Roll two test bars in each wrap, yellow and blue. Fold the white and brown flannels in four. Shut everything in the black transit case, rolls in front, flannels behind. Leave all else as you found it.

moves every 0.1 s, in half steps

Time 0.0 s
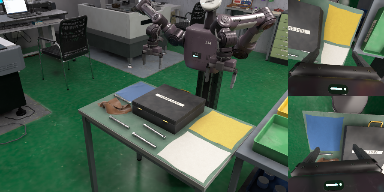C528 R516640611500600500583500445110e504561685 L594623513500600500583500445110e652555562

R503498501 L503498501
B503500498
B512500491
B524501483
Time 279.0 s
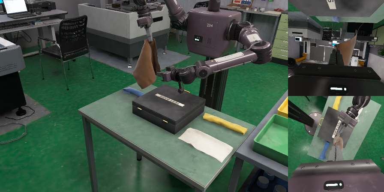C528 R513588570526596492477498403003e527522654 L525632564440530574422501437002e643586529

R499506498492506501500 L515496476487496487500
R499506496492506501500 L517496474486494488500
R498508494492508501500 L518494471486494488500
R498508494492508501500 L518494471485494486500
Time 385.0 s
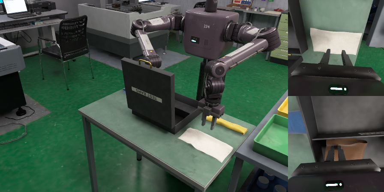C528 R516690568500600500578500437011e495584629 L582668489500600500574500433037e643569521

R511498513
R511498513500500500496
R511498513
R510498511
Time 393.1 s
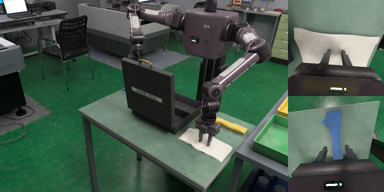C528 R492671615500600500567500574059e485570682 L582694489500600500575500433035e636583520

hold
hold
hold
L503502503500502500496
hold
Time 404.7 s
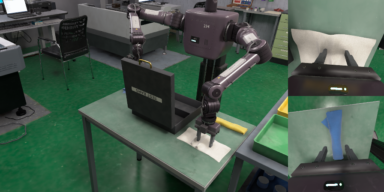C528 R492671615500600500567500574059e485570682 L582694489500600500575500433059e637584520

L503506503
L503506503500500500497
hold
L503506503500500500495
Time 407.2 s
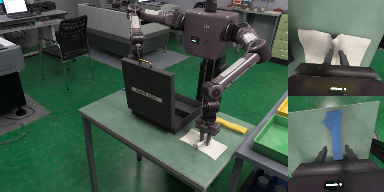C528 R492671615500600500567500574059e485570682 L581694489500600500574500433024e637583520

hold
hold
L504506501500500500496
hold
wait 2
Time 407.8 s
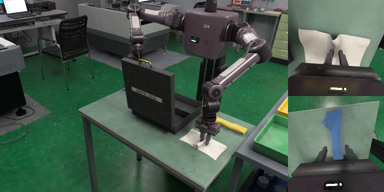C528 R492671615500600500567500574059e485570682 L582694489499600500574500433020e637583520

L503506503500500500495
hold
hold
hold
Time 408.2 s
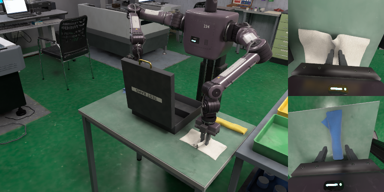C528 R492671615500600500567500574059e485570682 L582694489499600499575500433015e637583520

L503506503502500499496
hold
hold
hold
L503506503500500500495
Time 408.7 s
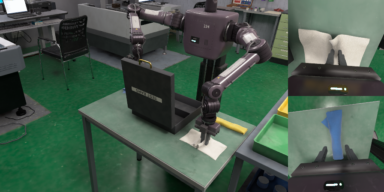C528 R492671615500600500567500574059e485570682 L582694489500600500575500433013e636583520

hold
hold
hold
L503506503500502500496
hold
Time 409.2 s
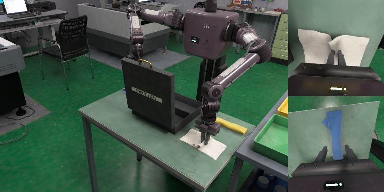C528 R492671615500600500567500574059e485570682 L581694489500600500574500433011e637583520

hold
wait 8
L503504501
L503502501
hold
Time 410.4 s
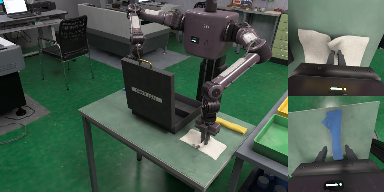C528 R492671615500600500567500574059e485570682 L581694489500600500574500433010e637583520

L503502503
hold
L503502501500498500492
hold
L503500503
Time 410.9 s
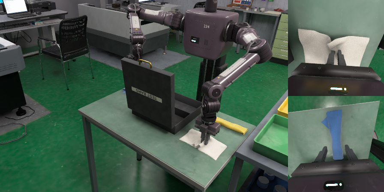C528 R492671615500600500567500574059e485570682 L582693489500600500575500433010e637583520

hold
hold
hold
L503502501500502500497
hold
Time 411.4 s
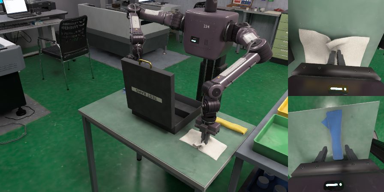C528 R492671615500600500567500574059e485570682 L581693489499600500574500433007e637583520

hold
L504500501500500500497
L504498501
L503492503
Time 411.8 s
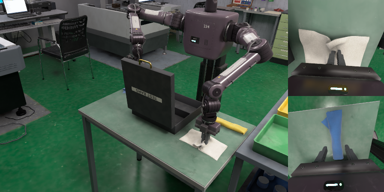C528 R492671615500600500567500574059e485570682 L582693489499600500574500433008e637583520

L503486503
L503482501
L501478502
L501476502
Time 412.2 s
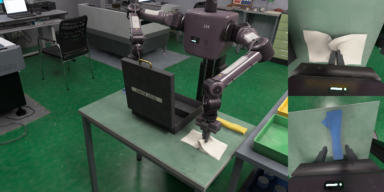C528 R493671615500600500567500574059e485570682 L582690489499600500574500433004e639581520

L501476502500498500497
L501478502
L503478501
L503480501
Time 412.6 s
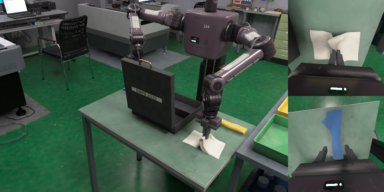C528 R492671615500600500567500574059e485570682 L582685489499600500575500434003e640579520

L501484502
L501488502
L503490501
hold
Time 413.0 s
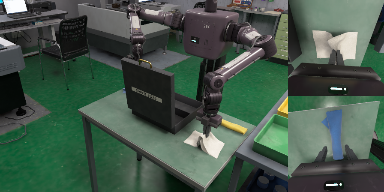C528 R492671615500600500567500574059e485570682 L582682489499600500575500433003e641577520

hold
hold
hold
hold
L500500500
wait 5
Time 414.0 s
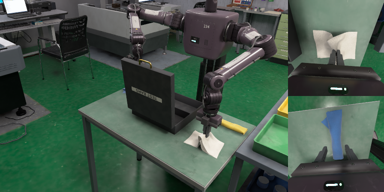C528 R493671615500600500567500574059e485570682 L582682489499600500575500433003e641578520

L503492501
L503484501e488486502
L501478504e488486502
L501478504e496490501
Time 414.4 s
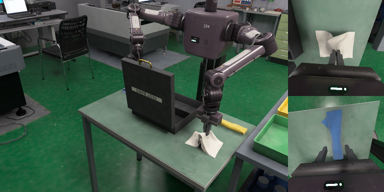C528 R493671615500600500567500574059e485570682 L582679489499600500575500433003e641575520

L503478503e496492501
L503476503e498496501
L503474501
L503476503
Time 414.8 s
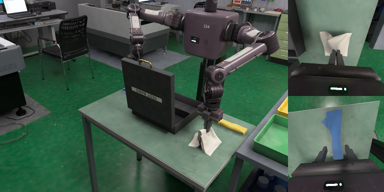C528 R493671615500600500567500574059e485570682 L582674489499600500575500433003e643573521

L501476504
L501476504501500497500
L501478504
L501480504
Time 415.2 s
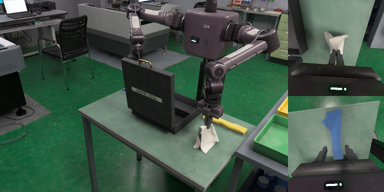C528 R492671615500600500567500574059e485570682 L582669490500600500575500433003e643571521

L503484503
L503486503
L502488506
L498490507
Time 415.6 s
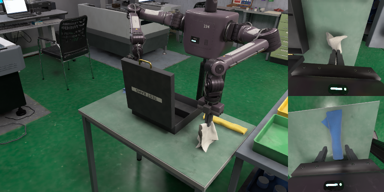C528 R493671615500600500567500574059e485570682 L582667491500600500575500433003e644570521

L497492509
L496492514
L495492516
L493492517
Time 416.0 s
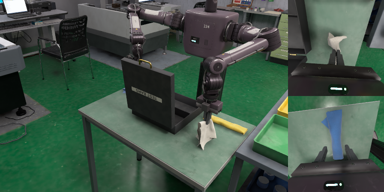C528 R493671615500600500567500574059e485570682 L581665493500600500575500433003e644569521

L492492520500498500500
L492494520
L492496520
L492496520
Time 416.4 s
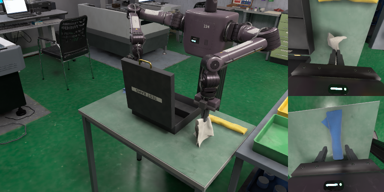C528 R492671615500600500567500574059e485570682 L578664497500600500575500434003e644569521

L490498520501498502500
L488500523e490494501
L487500525e484494501
L485500526
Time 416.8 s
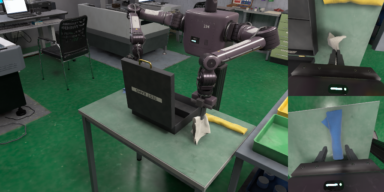C528 R493671615500600500567500574059e485570682 L575664502500600500576501435003e642568521

L485502526500498500500
L485502524
L486500523
L488500521
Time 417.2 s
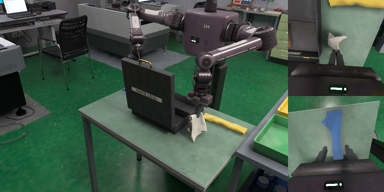C528 R492671615500600500567500574059e485570682 L572665507500600500576500435003e640569521

L492500515
L495500510
L500500506500498500500
hold
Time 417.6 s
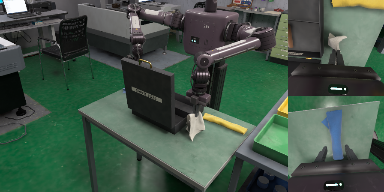C528 R492671615500600500567500574059e485570682 L571665509500600500577500436003e639569521

L503498501
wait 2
L501500502
L496500506
L491500511497500499500
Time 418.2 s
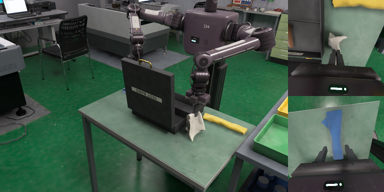C528 R493671615500600500567500574059e485570682 L570665509500600500577500436003e638569521

L487502517
L485504519
L483504520497500499500
L481502521
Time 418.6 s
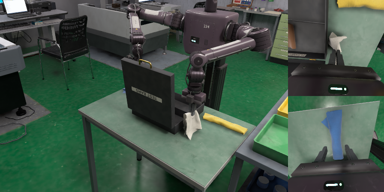C528 R492671615500600500567500574059e485570682 L566666513501600498577498436003e634570521

L480504521499500496500
L480504521499500496500
L478504524497500499500
L480504523497500499500e463500508
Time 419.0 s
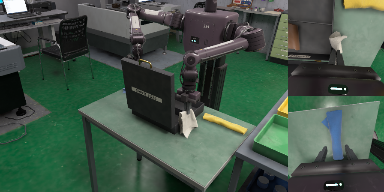C528 R492671615500600500567500574059e485570682 L561668518503600497577495436003e628570522

L481506521497500497500e461496510
L481506521497500497500e463502510
L480506521497500497500
L480506521495500497500
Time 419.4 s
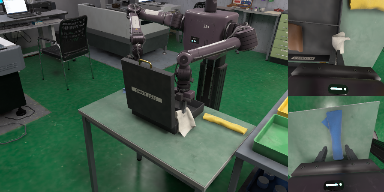C528 R492671615500600500567500574059e485570682 L556669522506600495577492436003e620570524

L480508523495500497500
L480508523495500497500
L478510522494500496500
L478510522494500496500
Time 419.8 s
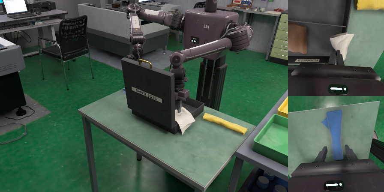C528 R492671615500600500567500574059e485570682 L551672527509599491576487436003e612572527

L478508524494500496500
L482508523494500496500
L485508518
L488506514497500499500
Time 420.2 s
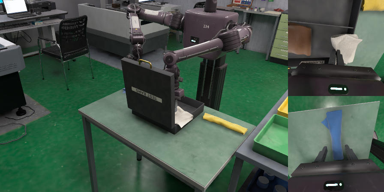C528 R492671616500600500567500574059e485570682 L546674532512598487576483437003e605574531

L492504509497500499500
L496502506497500499500
hold
hold
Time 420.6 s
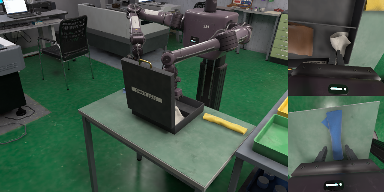C528 R492671615500600500567500574059e485570682 L545674533513598486576481437003e602574532

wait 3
L504498501
hold
L504498499
hold
hold
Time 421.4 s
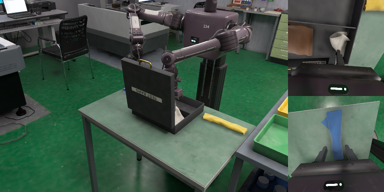C528 R492671615500600500567500574059e485570682 L545674532513598486576481437003e602574532

hold
L499502504497500499500
L495506510497502499500
L492508513497502497500
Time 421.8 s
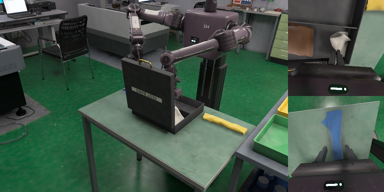C528 R492671615500600500567500574059e485570682 L544675534513598485575480437003e601575533

L490508514495502497500
L488510514e469504522
L488512514497502499500
L490512514497502499500
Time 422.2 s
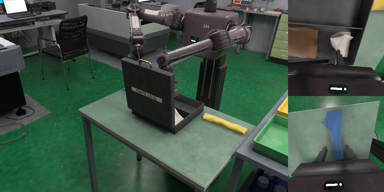C528 R492671615500600500567500574059e485570682 L541678537515597482574477436003e595576537

L491512511497500499500
L493514511497500499500
L493516511
L492516509499502498500
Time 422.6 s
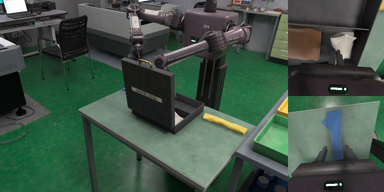C528 R492671615500600500567500574059e485570682 L538681539516597481573475437003e592579540

L490518509
L493518511
L493518511498502501500
L494516508
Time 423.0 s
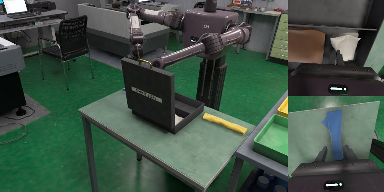C528 R492671615500600500567500574059e485570682 L536686541517597480572474436003e588582543

L496514506
L499510503
L501506504
hold
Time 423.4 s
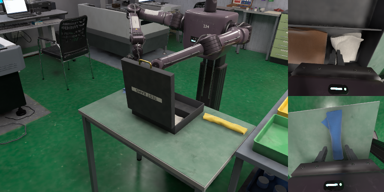C528 R492671615500600500567500574059e485570682 L535687542516597480572474436003e587584545

L503502501
hold
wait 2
L504500501500500500510
L504498501502500499515
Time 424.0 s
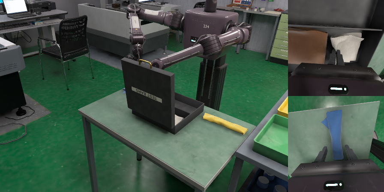C528 R492671615500600500567500574059e485570682 L535688542516597480572474436003e587584545

L504498501503500501500
L503498501503500503519
hold
L502496499501500504500
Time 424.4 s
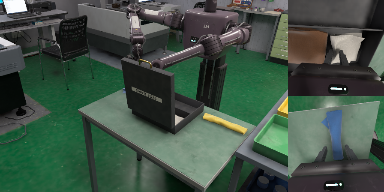C528 R492671615500600500567500574059e485570682 L535688542515597482572477435022e588584544

L503496501504500505500
L503494501
L502492499503500503500
L502486499504500505500
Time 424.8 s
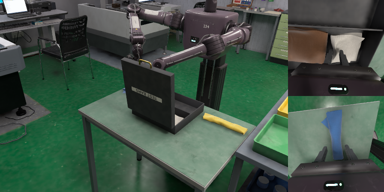C528 R492671615500600500567500574059e485570682 L535686542512598484573480435022e590583542

L504480499506500504500
L504476499506500504500
L504476501506500504500
L504476501506500504500
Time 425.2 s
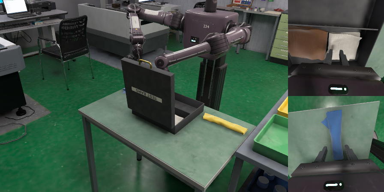C528 R492671615500600500567500574059e485570682 L535682542509599489574486434022e594580538

L506480498506500504500
L505484496506500504497
L509492495506500504497
L513496489506500504500
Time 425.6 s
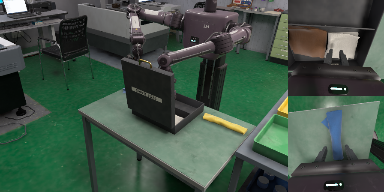C528 R492671615500600500567500574059e485570682 L536679541506600493574491433022e598579535

L518498484506500504493e522494484
L520498479506500504500
L526498477506500504495
L526498475506500504500
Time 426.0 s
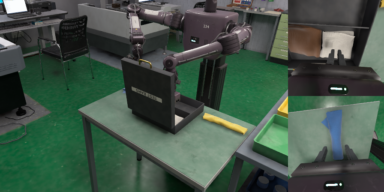C528 R492671615500600500567500574059e485570682 L540679537503600496574495433010e604578531

L524498476506500504497
L522498478
L518498484503500503500
L511498490
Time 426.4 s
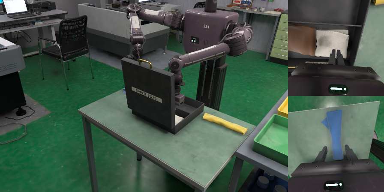C528 R492671615500600500567500574059e485570682 L544679532500600500574500433004e611577527

L507498496
hold
hold
L498504501
L493510498
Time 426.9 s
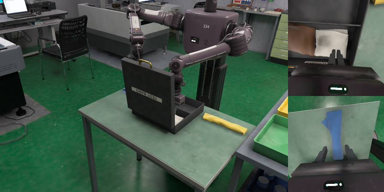C528 R492671615500600500567500574059e485570682 L544679531500600500574500433004e611578527

L491514497
L487514498
L487516498
L489516497
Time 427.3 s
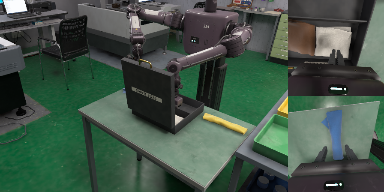C528 R492671615500600500567500574059e485570682 L541683531500600500574500433004e608580529

L492516496
L494516496
L497516497
L497516499
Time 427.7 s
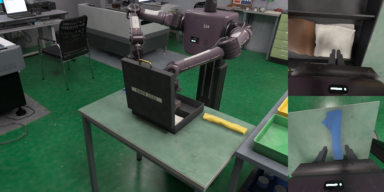C528 R492671615500600500567500574059e485570682 L539686530500600500574500433004e605583530

L499516498
L499516498e489504510
L502512499e487504506
L502506499
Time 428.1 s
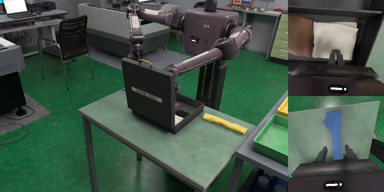C528 R492671615500600500567500574059e485570682 L538690529500600500574500433004e604584531

hold
L505498496
L509498495
L511498494
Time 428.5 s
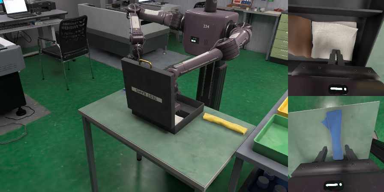C528 R492671615500600500567500574059e485570682 L539690529500600500574500433004e604584531

L513500494
L513500494
L514498491
L514498491
